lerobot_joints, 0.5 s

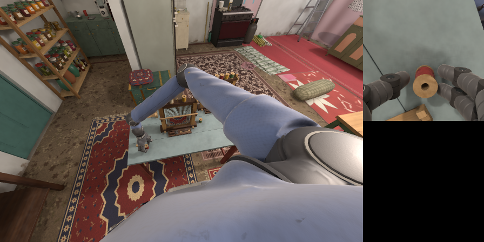R joints 76 8 -122 87 -56 -12 31, 646 68 34, 0 0 -100, -74 67 0, 40, tips 0 -32 177, 15 30 179, -15 31 179. Torso joints 909. Base. Head -23 53. Camera 126 -32 995, 54 -23 -81, -40 -92 0
{"j1.pos": 75.7, "j2.pos": 7.9, "j3.pos": -122.0, "j4.pos": 86.5, "j5.pos": -55.5, "j6.pos": -12.3, "j7.pos": 30.9, "grip.pos": 26, "thumb_x.pos": 0.0, "thumb_y.pos": -31.9, "thumb_z.pos": 176.9, "index_x.pos": 15.2, "index_y.pos": 30.3, "index_z.pos": 178.8, "middle_x.pos": -15.2, "middle_y.pos": 30.8, "middle_z.pos": 178.5, "t1.pos": 908.8, "forward.pos": 0.0, "left.pos": 0.0, "turn_left.pos": 0.0, "pan.pos": -23.3, "tilt.pos": 53.5}

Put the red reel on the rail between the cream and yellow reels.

{"j1.pos": 75.7, "j2.pos": 7.9, "j3.pos": -122.0, "j4.pos": 86.7, "j5.pos": -55.5, "j6.pos": -12.4, "j7.pos": 30.9, "grip.pos": 17, "thumb_x.pos": 0.0, "thumb_y.pos": -24.9, "thumb_z.pos": 176.9, "index_x.pos": 15.2, "index_y.pos": 22.2, "index_z.pos": 178.8, "middle_x.pos": -15.2, "middle_y.pos": 23.9, "middle_z.pos": 178.5, "t1.pos": 908.9, "forward.pos": -0.1, "left.pos": 0.0, "turn_left.pos": 0.0, "pan.pos": -23.2, "tilt.pos": 53.5}
